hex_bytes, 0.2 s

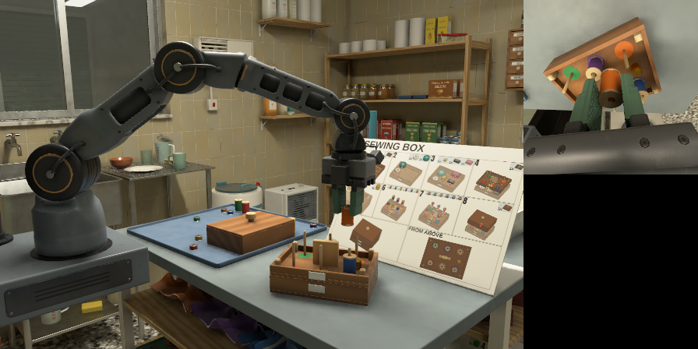R 172 228 906, 0 100 0, 81 1 -59, 25. Base. Camera 381, 0 17 99, 100 2 0

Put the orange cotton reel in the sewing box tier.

7E78D785B800800800C3E800800800
